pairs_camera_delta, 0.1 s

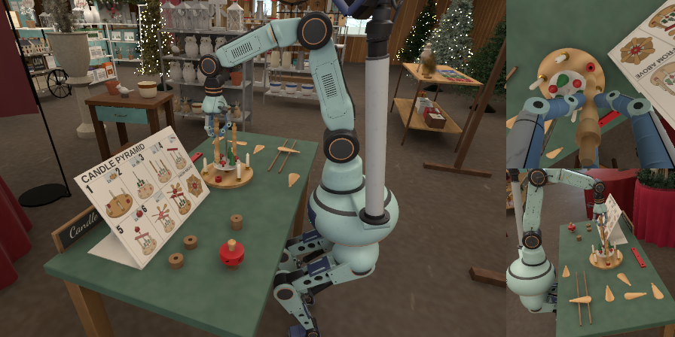R -141 -132 1075, -1 89 47, -100 -2 1, 12, tips 0 -15 144, 11 6 143, -11 6 143. Base. Camera 624, 2 -88 -47

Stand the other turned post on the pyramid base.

position x=+0 y=+17 z=+9 rotation rx=+0.4 ry=+0.3 rz=-0.2 grip=+6 thumb thumb_x=+0 thumb_y=+24 thumb_z=-16 index index_x=-30 index_y=-17 index_z=-25 middle middle_x=+29 middle_y=-17 middle_z=-25 | base forward=+0 left=+0 turn_left=+0.0
